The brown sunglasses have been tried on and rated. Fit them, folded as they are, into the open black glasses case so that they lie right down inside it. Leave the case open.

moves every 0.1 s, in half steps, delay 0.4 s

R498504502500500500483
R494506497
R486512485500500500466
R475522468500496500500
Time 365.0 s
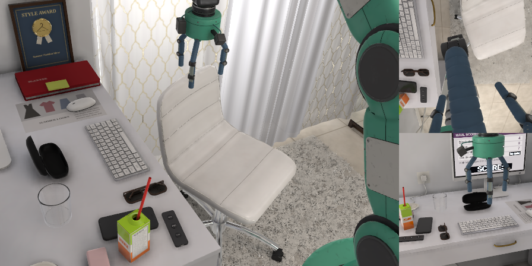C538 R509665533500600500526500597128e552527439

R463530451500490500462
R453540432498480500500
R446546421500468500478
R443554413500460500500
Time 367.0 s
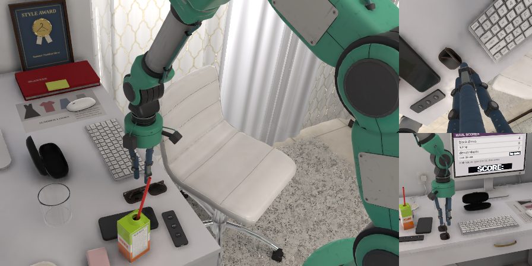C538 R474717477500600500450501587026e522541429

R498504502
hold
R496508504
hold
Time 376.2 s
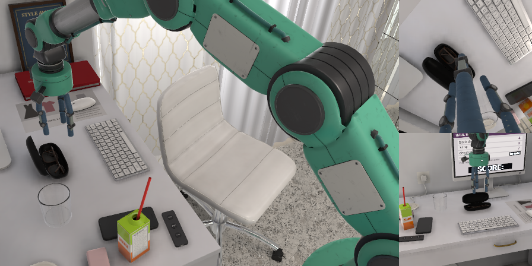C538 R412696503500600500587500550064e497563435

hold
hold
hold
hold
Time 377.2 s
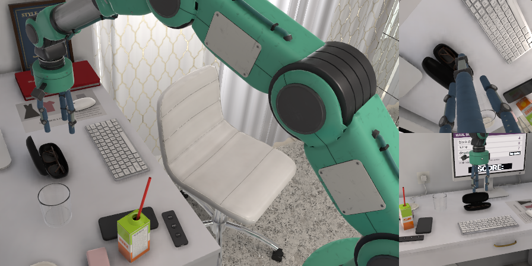C538 R412695503500600500587500550064e497563435

done
